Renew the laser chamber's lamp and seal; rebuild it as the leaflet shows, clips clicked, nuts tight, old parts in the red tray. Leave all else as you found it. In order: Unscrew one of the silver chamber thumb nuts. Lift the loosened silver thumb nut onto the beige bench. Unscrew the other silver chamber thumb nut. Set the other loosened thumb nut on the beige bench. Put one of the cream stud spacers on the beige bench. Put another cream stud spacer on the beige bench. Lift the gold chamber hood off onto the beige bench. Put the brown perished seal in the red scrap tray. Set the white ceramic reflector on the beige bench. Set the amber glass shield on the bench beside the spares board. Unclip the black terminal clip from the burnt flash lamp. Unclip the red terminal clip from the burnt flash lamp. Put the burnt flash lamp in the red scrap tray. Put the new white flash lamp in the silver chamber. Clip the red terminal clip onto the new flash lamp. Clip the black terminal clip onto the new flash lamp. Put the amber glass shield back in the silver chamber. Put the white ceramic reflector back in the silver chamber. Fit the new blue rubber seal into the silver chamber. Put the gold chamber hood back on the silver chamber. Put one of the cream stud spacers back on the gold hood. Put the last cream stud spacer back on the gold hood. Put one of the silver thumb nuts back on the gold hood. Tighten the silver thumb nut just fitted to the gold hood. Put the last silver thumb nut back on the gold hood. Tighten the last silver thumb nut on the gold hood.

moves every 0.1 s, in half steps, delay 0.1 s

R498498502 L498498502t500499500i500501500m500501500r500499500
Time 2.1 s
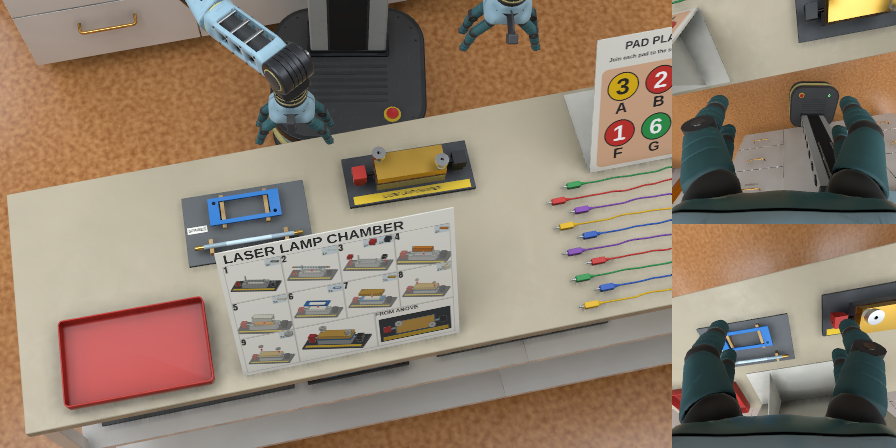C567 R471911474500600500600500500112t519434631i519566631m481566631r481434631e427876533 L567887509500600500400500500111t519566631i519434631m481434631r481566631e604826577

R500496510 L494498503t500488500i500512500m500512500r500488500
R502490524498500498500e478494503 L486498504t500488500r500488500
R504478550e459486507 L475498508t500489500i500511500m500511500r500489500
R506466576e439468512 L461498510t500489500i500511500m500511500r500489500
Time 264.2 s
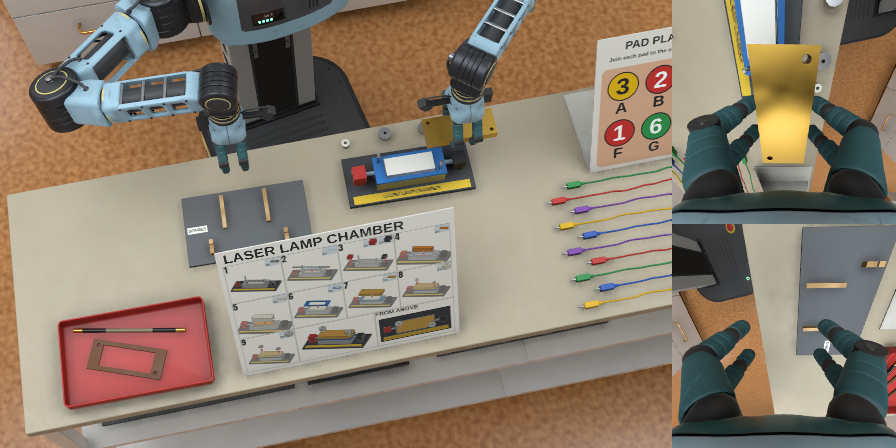C567 R440921470500600500516500401070t519457631i519543631m481543631r481457631e367885476 L548924481500600501482500598050t519533630i519467631m481467631r481533631e580886551

L388498447e450484415
L406508456
L434518468
L461522482
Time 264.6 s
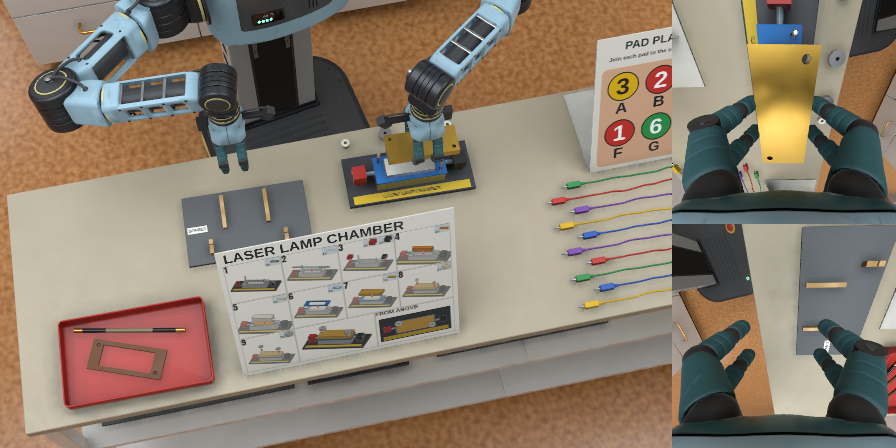C567 R440921470500600500516500401070t519457631i519543631m481543631r481457631e367885477 L529925472501600500483500599050t519533630i519467631m481467631r481533631e571883534

L480520491
L494514499
L498508500
hold
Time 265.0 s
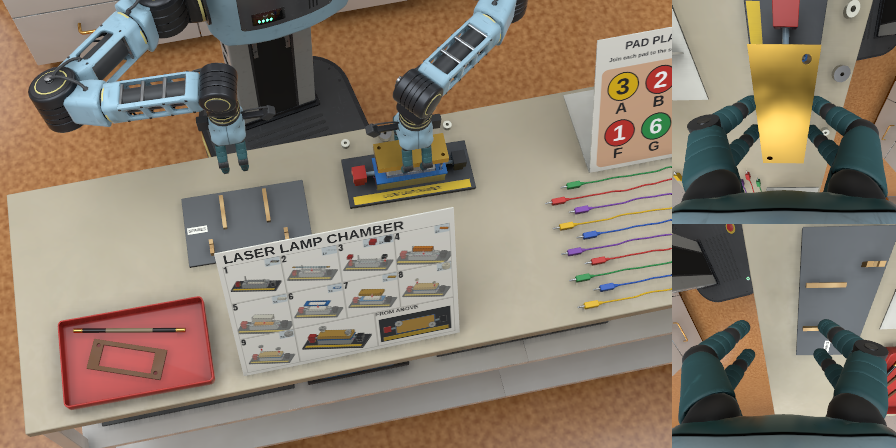C567 R440921470500600500516500401070t519457631i519543631m481543631r481457631e367885477 L527928470500600500483500599050t519533630i519467631m481467631r481533631e570884533

L498500502
hold
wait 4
L502498502
hold
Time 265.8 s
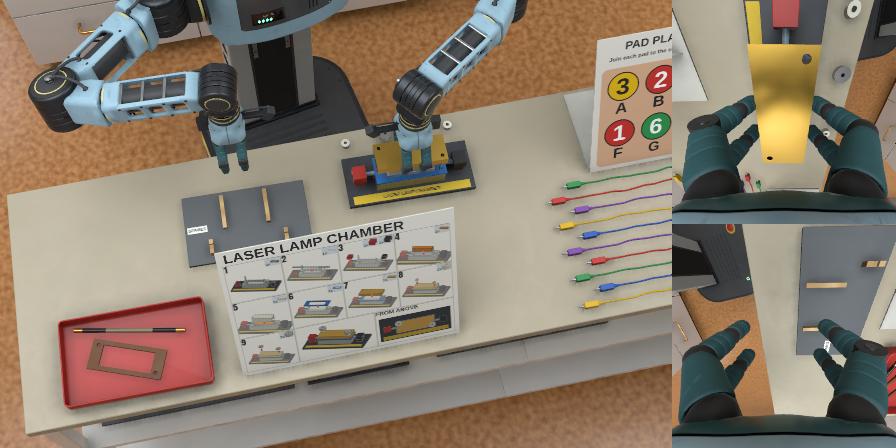C567 R440921470500600500516500401070t519457631i519543631m481543631r481457631e367885477 L527928470500600500483500599050t519533630i519467631m481467631r481533631e570885533

hold
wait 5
L499502504
L499506504
L499510504
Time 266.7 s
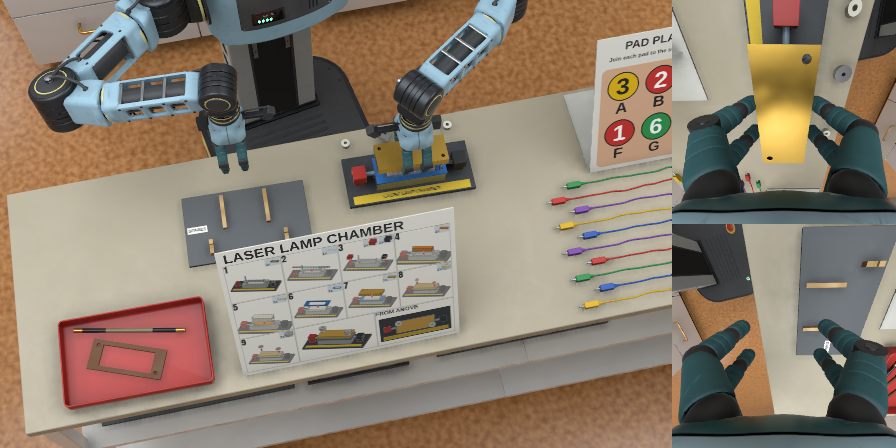C567 R440921470500600500516500401070t519457631i519543631m481543631r481457631e367885477 L527929470500600500483500599050t519533630i519467631m481467631r481533631e570885533

L501510504
L501512504
L500516502
L500526502
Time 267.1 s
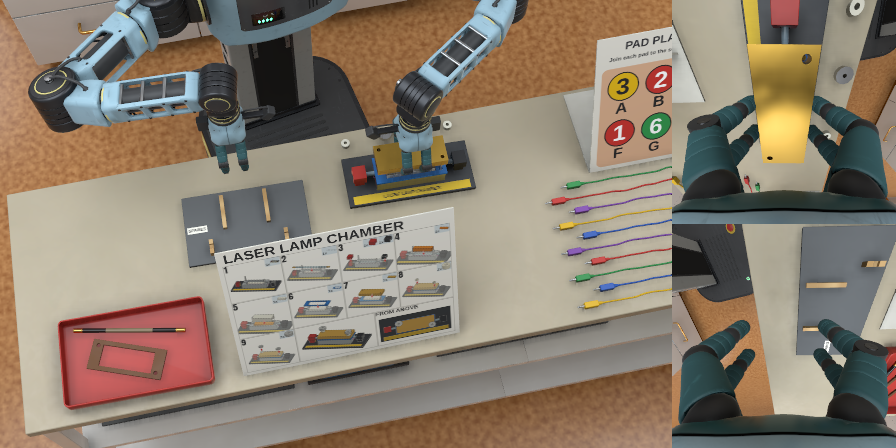C567 R440921470500600500516500401070t519457631i519543631m481543631r481457631e367885477 L527931471500600500483500599050t519533630i519467631m481467631r481533631e571886533

L500536502
L500538502
L500532502
L500522502
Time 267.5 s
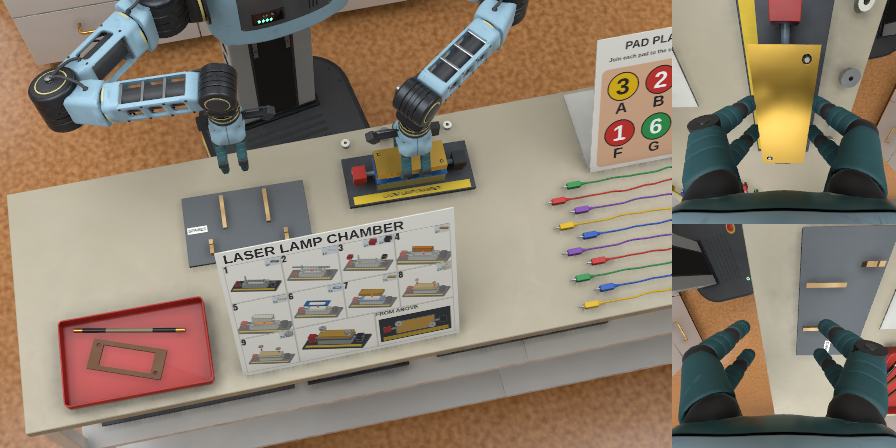C567 R440921470500600500516500401070t519457631i519543631m481543631r481457631e367885477 L527936471500600500483500599050t519533630i519467631m481467631r481533631e571888533

L499514504
hold
hold
L500498502
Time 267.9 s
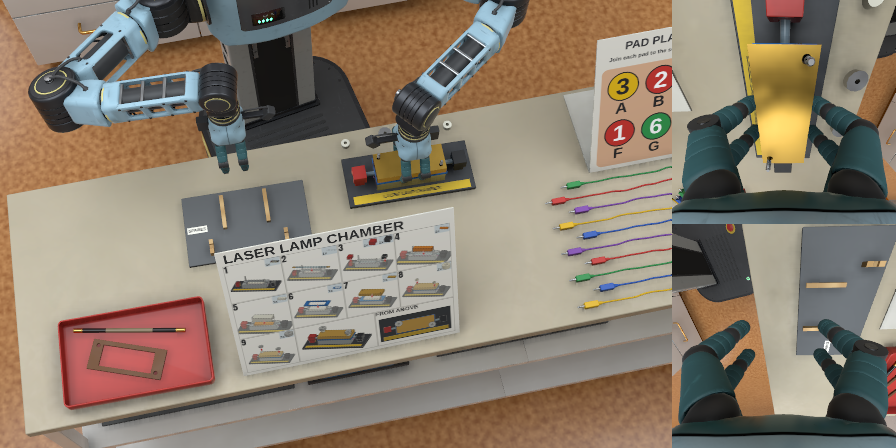C567 R440921470500600500516500401070t519457631i519543631m481543631r481457631e367885477 L527940471500600500483500599050t519533630i519467631m481467631r481533631e571889533

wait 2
L500500502t500492499i500513498m500513498r500487498
L500498502t500501500i500501500m500501500r500501500
Lt500502500i500498500m500498500r500502500
Lt500504500i500496500m500496500r500504500
Lt500507500i500492500m500492500r500508500
Lt500507500
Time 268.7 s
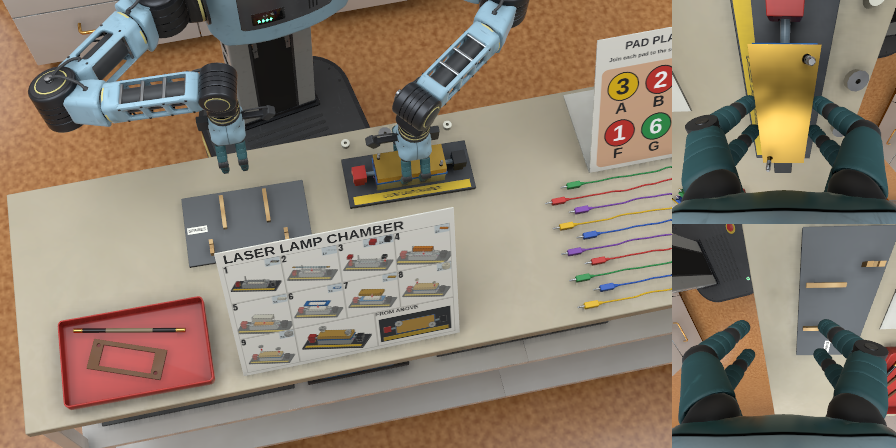C567 R440921470500600500516500401070t519457631i519543631m481543631r481457631e367885477 L527940471500600500483500599057t519536630i519463631m481463631r481536631e571889533

Li500496500m500496500r500505500
hold
L498496502t500500501
L498492502
L498480502
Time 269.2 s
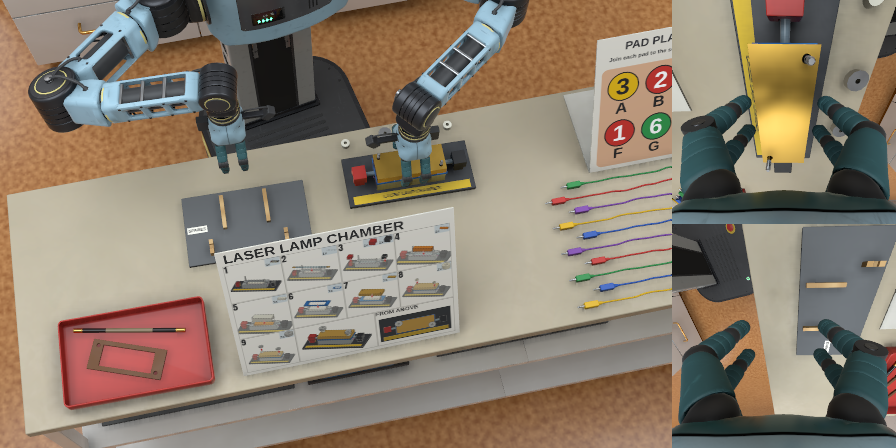C567 R440921470500600500516500401070t519457631i519543631m481543631r481457631e367885477 L527939471500600500483500599068t519542631i519458631m481458631r481542631e571889533

L500466502
L505448507
L513434516
L532438537
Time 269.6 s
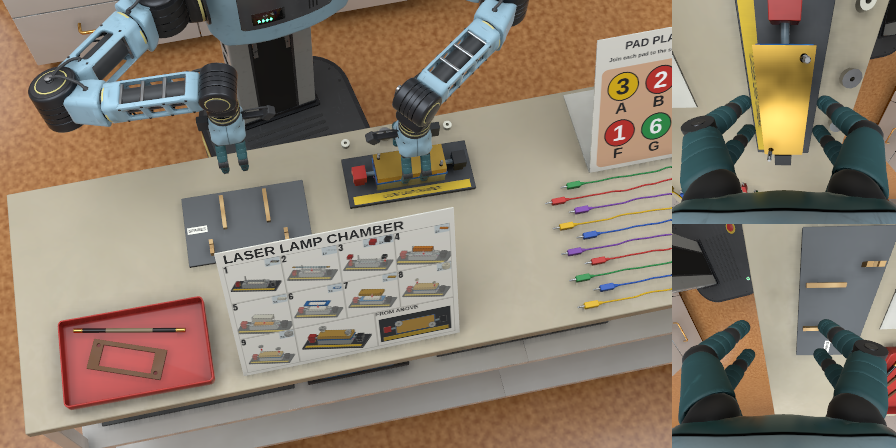C567 R440921470500600500516500401070t519457631i519543631m481543631r481457631e367885477 L527935471500600500483500599067t519542631i519458631m481458631r481542631e571888533

L555456564
L577478587
L589494601
L592508605
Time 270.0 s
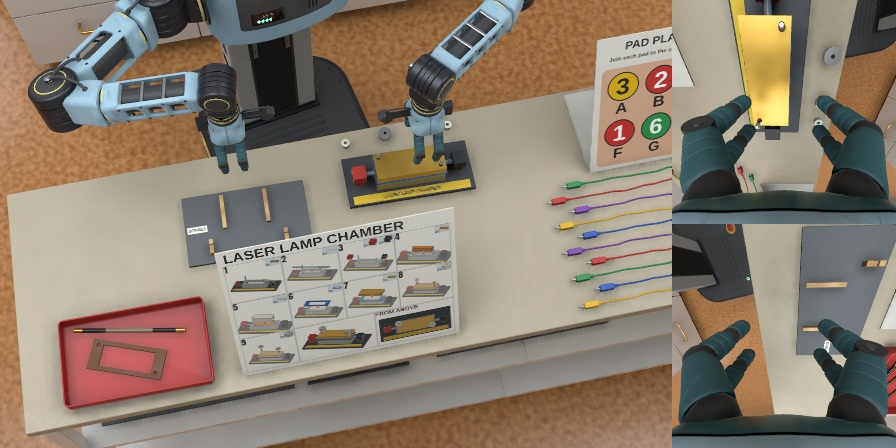C567 R440921470500600500516500401070t519457631i519543631m481543631r481457631e367885477 L534927479500600499483501599067t519542631i519458631m481458631r481542631e576885542

L589524601
L574542585
L553558562
L530562538
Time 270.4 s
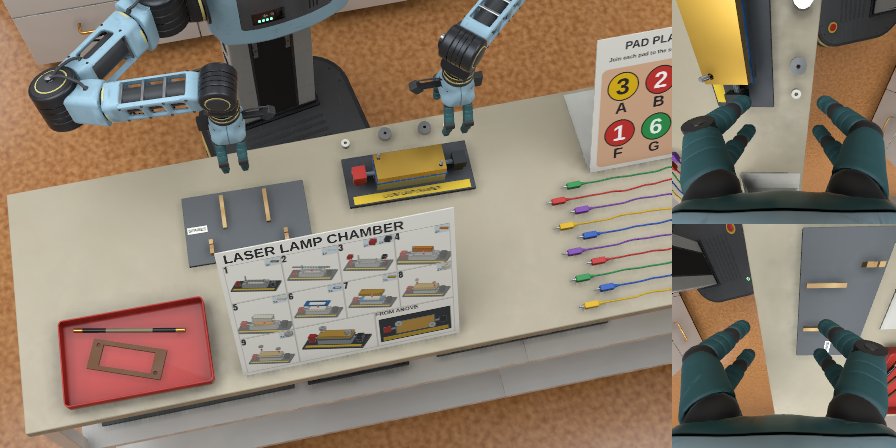C567 R440921470500600500516500401070t519457631i519543631m481543631r481457631e367885477 L549930495500600499483501599067t519542631i519458631m481458631r481542631e584889562

L515552520
L506536509
L501522504
hold
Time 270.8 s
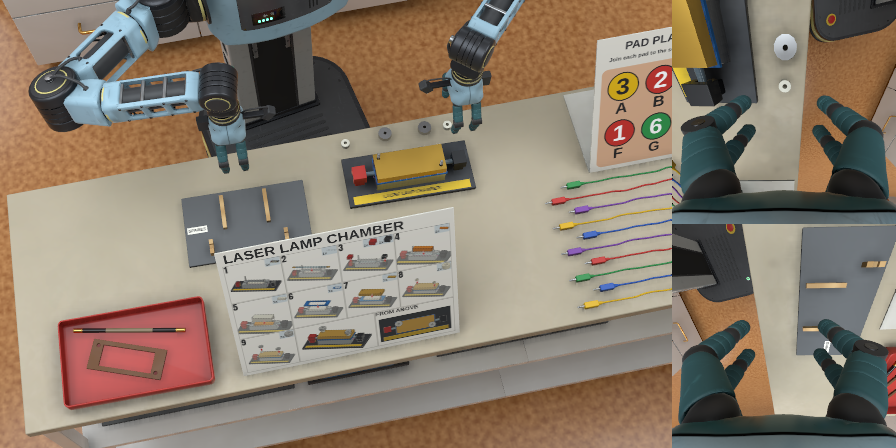C567 R440921470500600500516500401070t519457631i519543631m481543631r481457631e367885477 L553939500500600500483500599067t519542631i519458631m481458631r481542631e585892569

hold
hold
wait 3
L500504502t500489500i500512500m500512500r500488500
L500510502
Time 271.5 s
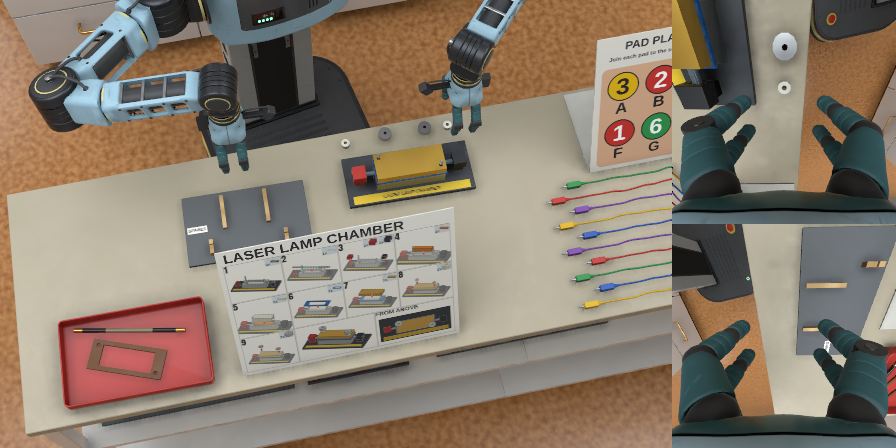C567 R440921470500600500516500401070t519457631i519543631m481543631r481457631e367885477 L553940500500600500483500599067t519542631i519458631m481458631r481542631e585892569

L498520502t500488500i500512500m500512500r500488500
Re502498500 L498528502t500488500i500512500m500512500r500488500e500500500
L498534502t500495499i500506499m500506499r500494499
L500536502t500485495i500522493m500522493r500478493
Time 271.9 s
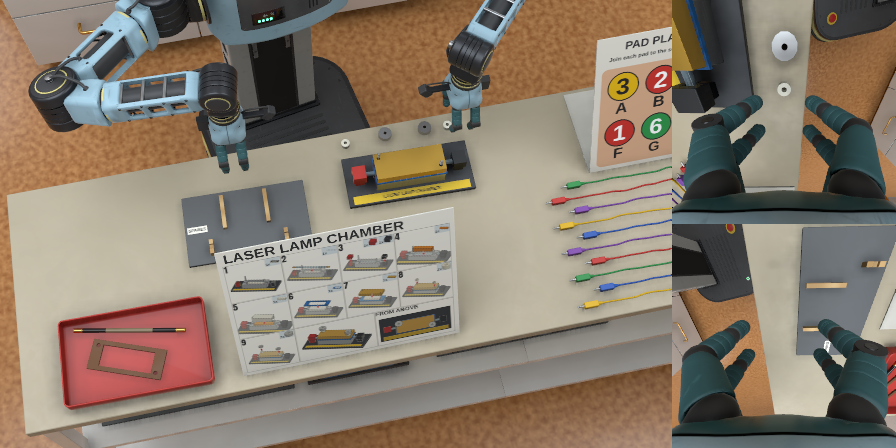C567 R440921470500600500516500401070t519457631i519543631m481543631r481457631e367885477 L553944500500600500483500599036t519526632i519473631m481473631r481527631e585892569

L500532502t500495499i500506499m500506499r500494499
L500528502t500486496i500520493m500520493r500481493
L498520500t500505502i500493503m500493503r500506503
L498516500500500500500t500506502i500492503
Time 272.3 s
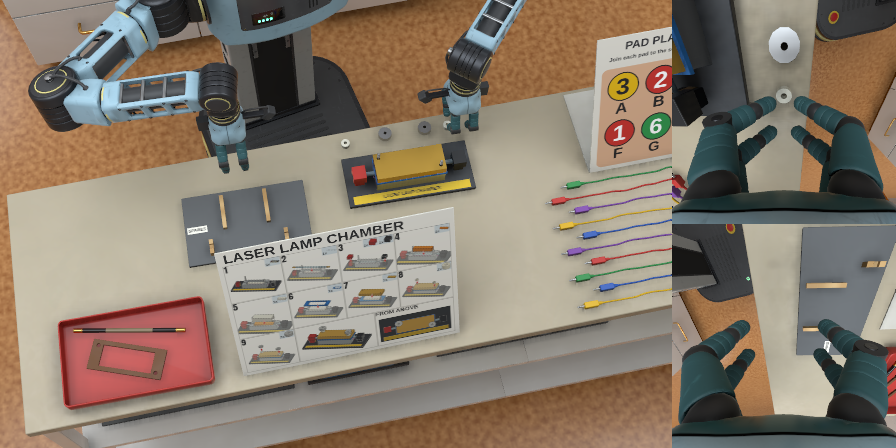C567 R440921470500600500516500401070t519457631i519543631m481543631r481457631e367885477 L553949500500600500483500599013t519516629i519486628m481486628r481515628e585893570

L498512500
L498510502
L498508502
hold
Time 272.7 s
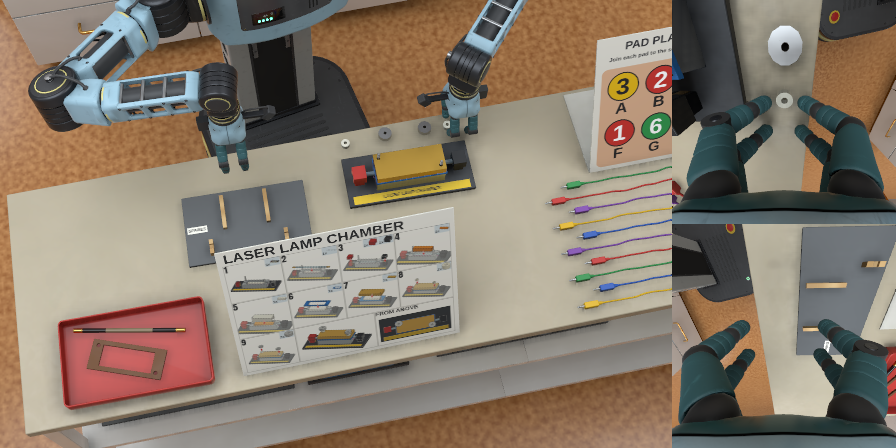C567 R440921470500600500516500401070t519457631i519543631m481543631r481457631e367885477 L553951500500600500483500599026t519522631i519479631m481479631r481521631e585894569

L500504502
hold
hold
hold
hold
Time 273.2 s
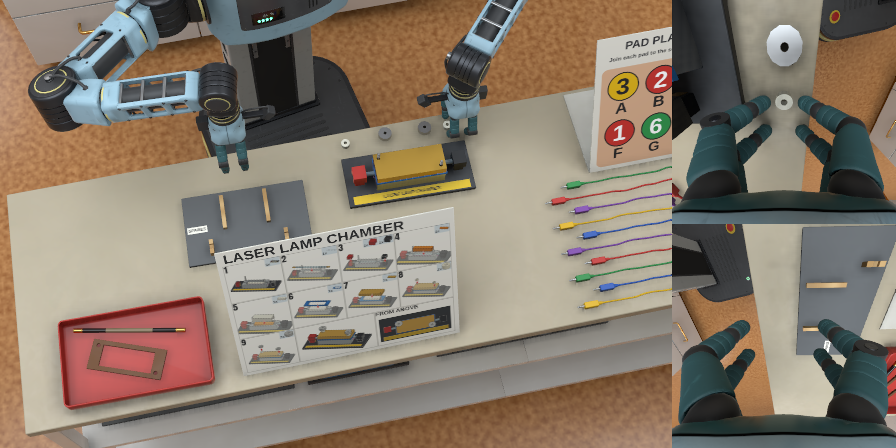C567 R440921470500600500516500401070t519457631i519543631m481543631r481457631e367885477 L553952500500600500483500599027t519522631i519478631m481478631r481522631e585894569

Lr500501500
hold
Li500499500
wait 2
Lt500496500i500505500m500505500r500496500
hold
Lt500496500m500505500r500495500
Lt500496500i500505500m500505500r500495500
Lt500496500i500505500m500505500r500495500
